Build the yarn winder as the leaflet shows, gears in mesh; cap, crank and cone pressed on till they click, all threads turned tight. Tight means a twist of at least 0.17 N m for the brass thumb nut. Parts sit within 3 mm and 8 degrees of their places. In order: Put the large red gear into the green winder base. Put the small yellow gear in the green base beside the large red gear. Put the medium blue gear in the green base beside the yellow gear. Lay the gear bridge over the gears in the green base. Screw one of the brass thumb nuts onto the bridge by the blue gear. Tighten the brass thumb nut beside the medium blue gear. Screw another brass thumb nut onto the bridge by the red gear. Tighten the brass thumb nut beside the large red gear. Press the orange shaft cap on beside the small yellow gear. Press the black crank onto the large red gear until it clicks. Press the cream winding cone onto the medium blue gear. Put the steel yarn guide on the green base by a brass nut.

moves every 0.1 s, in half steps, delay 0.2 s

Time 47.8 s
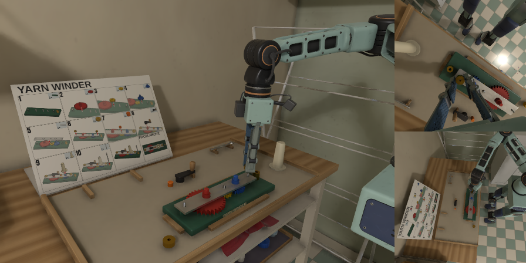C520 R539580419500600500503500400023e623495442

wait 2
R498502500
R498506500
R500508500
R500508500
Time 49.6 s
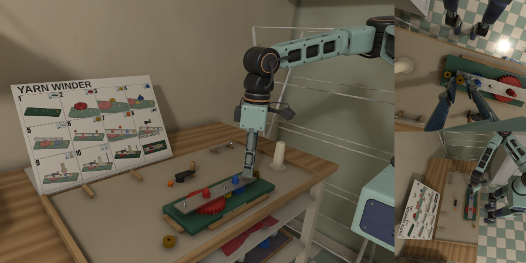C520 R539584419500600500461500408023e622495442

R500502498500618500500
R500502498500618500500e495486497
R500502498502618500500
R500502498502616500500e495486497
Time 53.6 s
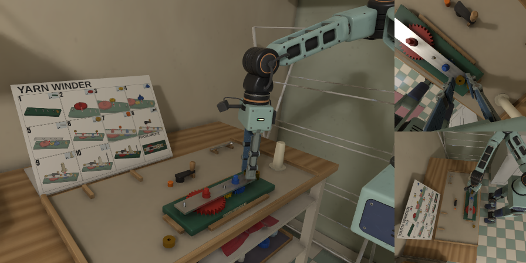C520 R539584419501600501477499597033e619485440

R500500500500382500500e508522506
R500500500500382500500
R500502500500380500500e505520505
R500500500500382500500
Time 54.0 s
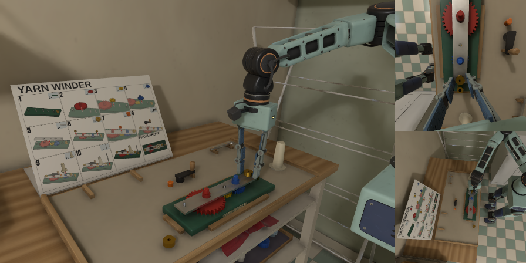C520 R539584419500600501410500544033e620490441

R502500500500384498500e501518504
R500500500500380498500
R498500500498382500500e505518503
R500500500500396500486
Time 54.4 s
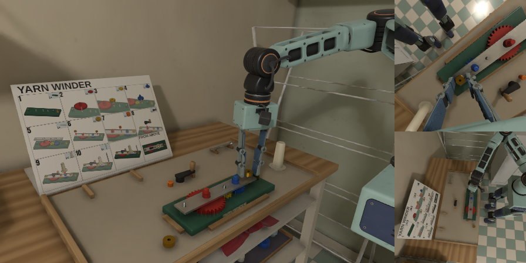C520 R539584419500600501409501457033e621493442

R502500500500462500500e500504500
R500500500500540500500e496498499
R500500498500588500500
R500500498500610500500e498490499
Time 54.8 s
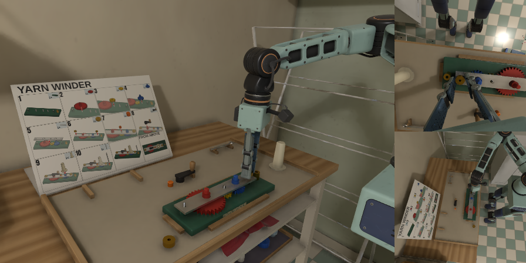C520 R539584419500600501453501412024e622495442

R500500498500618500500
R500500498500618500500e495486497
R500500498500620500500
R500500500500620500500e497484497
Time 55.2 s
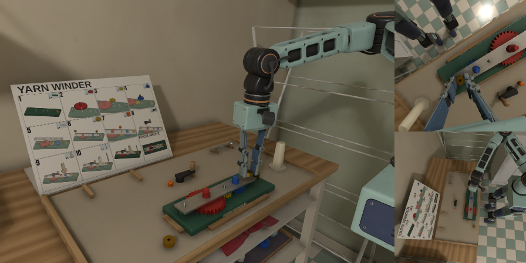C520 R539584419500600500405501468024e621493442

R500500498500618500500e495486497
R500500498502620501500e495484495
R500500498502618500500
R498500500500618500500e495480495
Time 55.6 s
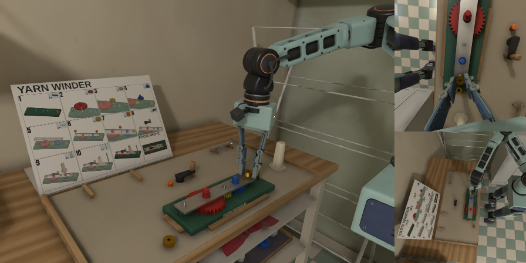C520 R539584419501600500416501555024e620489441

R498500500500620502500
R500500500500618502500e494480493
R498500500500616500500e492482494
R498500500502620500500e492478494
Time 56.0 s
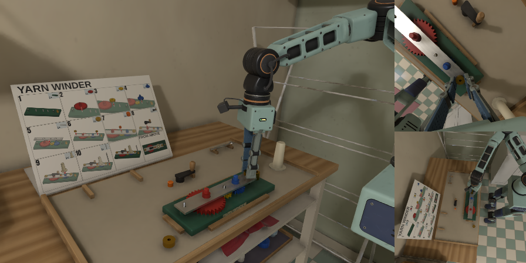C520 R539584419501600500490500600024e619484440

R498500500502620500500
R498500500502620501500e491474490
R498500500502618501500
R498500500500618500500e489472490
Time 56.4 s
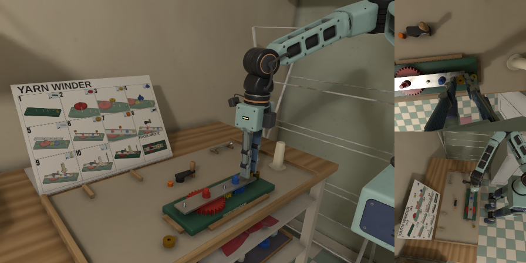C520 R539584419501600500563499578024e617480438

R498500500500620500500e487474491
R498500500500620502500
R498500500500618502500e486470485
R498500500502610500500
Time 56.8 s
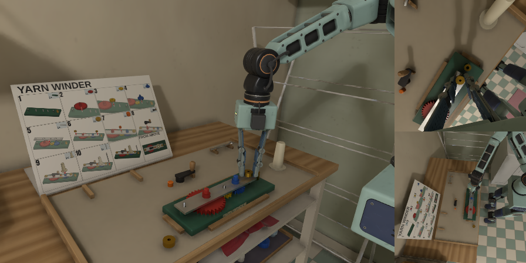C520 R539584419501600500599499489024e615474436

R498498500502568500500e489482490
R498498500500524500500
hold
R498498500500500502500
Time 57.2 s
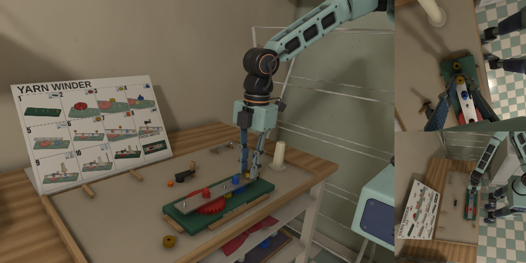C520 R539584419501600501566500425024e612468433

hold
hold
R498498500500466500510
R498500500500432500509
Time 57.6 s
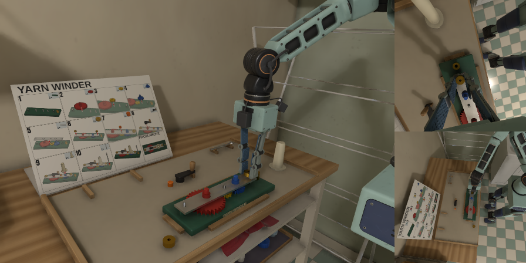C520 R539584419501600500564500423024e612468433

R498500500500404500500e516526515
R502500500500390500500
R502500500500382500500e518532514
R500500500500382500500
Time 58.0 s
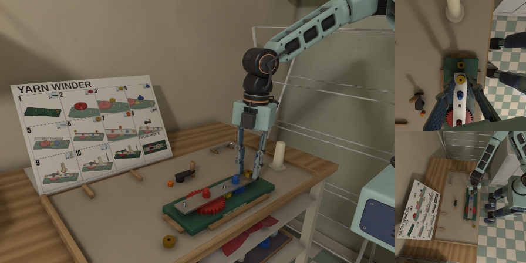C520 R539584419501600501586500448033e614471434

R500500500500380498500e512530514
R500500500500380498500
R500500500500380500500e511528510
R500500500500380500500
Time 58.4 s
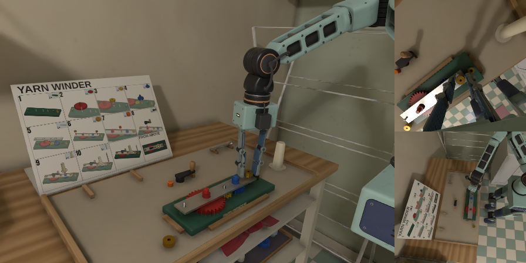C520 R539584419500600501590499544033e617478437

R502500500500382498500e508526508
R500500500500384498500
R500500500498380500500e508524506
R500500500498382500500e510526508
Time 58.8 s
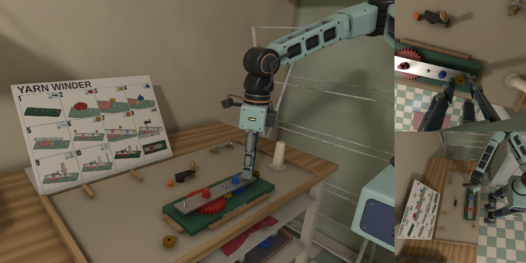C520 R539584419501600501523499597033e618483439

R500500500500382500500
R500502500500380500500e503520505
R500500500500382498500
R500500500500384498500e503520505
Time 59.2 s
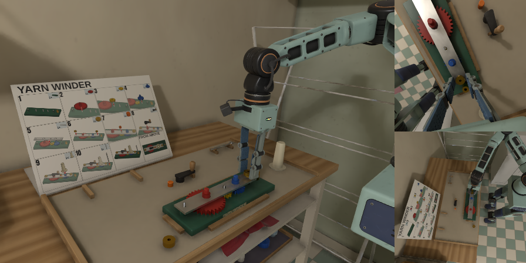C520 R539584419500600500438500578033e620488440

R500500500500382500500
R500500500500380500500e507518504
R500500500500380500500
R500502500500382498500e501516504
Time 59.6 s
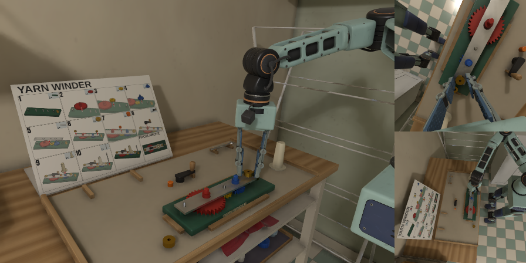C520 R539584419500600501400500501033e621492441

R500500500500382498500
R500500500500398498486e501516504
R500500500500462500500
R500500500500540500500
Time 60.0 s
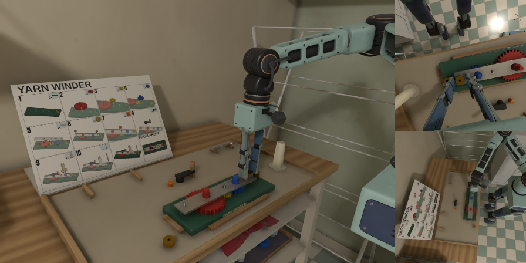C520 R539584419500600501429501430033e621495442

R500500498500588500500e498488499
R500500498500610500500
R500500498500618502500e499486496
R500500498500618500500
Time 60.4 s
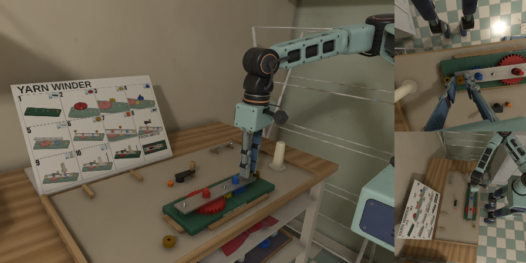C520 R539584419501600501428501431024e621495442

R500500498500618500500e500486498
R500500498500618502500
R500500498500618502500e499486496
R500500498500620500500
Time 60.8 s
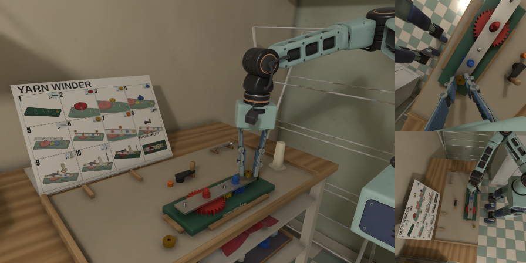C520 R539584419501600500401501513024e621491441

R498500499500618500500e493482496
R498500499500618500500e497484497
R498498499502618501500
R498498499502620501500e494478493
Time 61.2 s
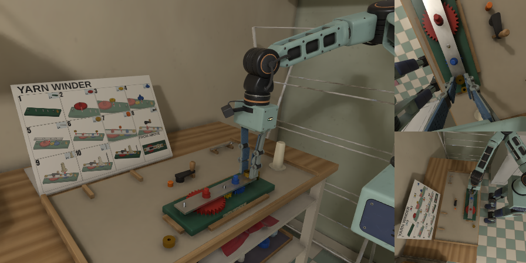C520 R539584419501600500448500585024e620487440

R498498499500620502500
R498498500500618502500e494478493
R498498500500618500500
R498498500500618500500e492476492
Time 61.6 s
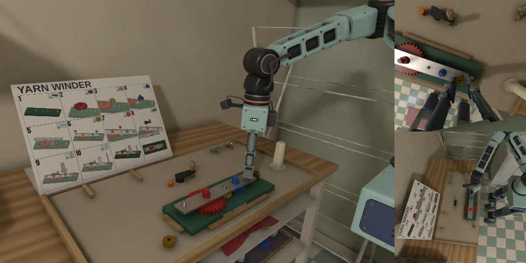C520 R539584419501600501523499597024e619483439

R498498500502620500500
R498498500502618500500e489474490
R498498500502618500500
R498498500502616501500e488472486
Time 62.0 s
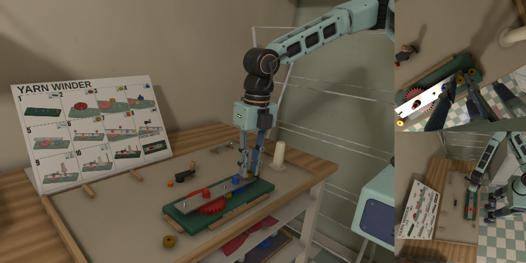C520 R539584419501600500595499532024e616477437

R498498500502618501500
R498498500500610502500e488472486
R498498500500568500500
R498498500500524500500
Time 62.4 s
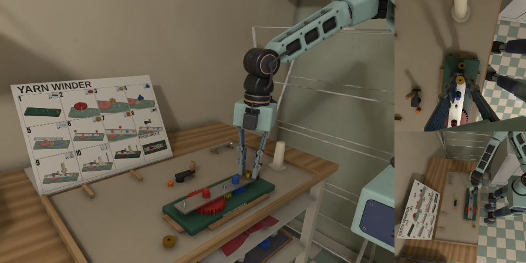C520 R539584419501600501585500447024e614471434

hold
hold
R498498500500468500510
R500498500500432500509e513518509
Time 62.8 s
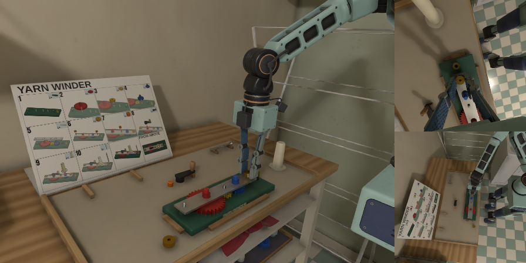C520 R539585419501600501564500424024e612469433

R502500501498406500500
R502502501498390500500e518532514
R500500500500382500500
R500500500501382498500e507528513
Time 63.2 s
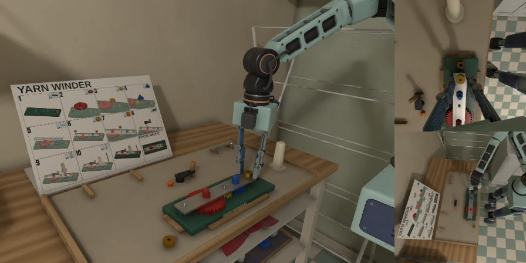C520 R539584419501600500590500457033e614472435

R500500498500382500500
R500500500498382500500e511528510
R502500500500382500500e511528510
R500500500500382500500
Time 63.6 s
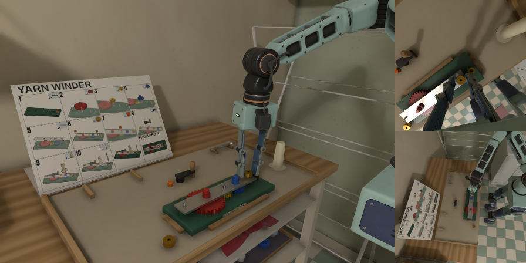C520 R539584419500600500590500544033e617478437

R500500500500382500500e506522507
R500500500500380498500e506526509
R500500500500382498500
R500500500500382500500e506522507
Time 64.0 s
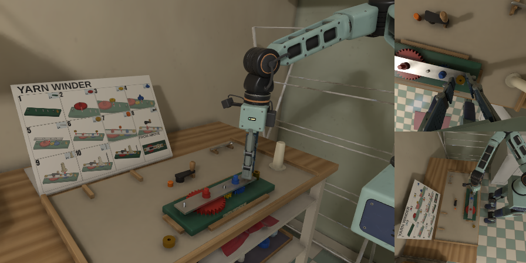C520 R539584419500600500522500597033e619483439

R500500500500382500500
R500502500500382500500e503522505
R500502500500380500500
R500500500498382499500e505520505
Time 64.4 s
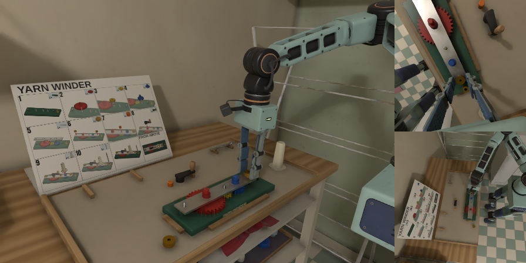C520 R539584419500600501438500579033e620488441

R500498500500382498500
R500500500500384500500e503518503
R500500500500380500500
R500500500500380498500e503520505
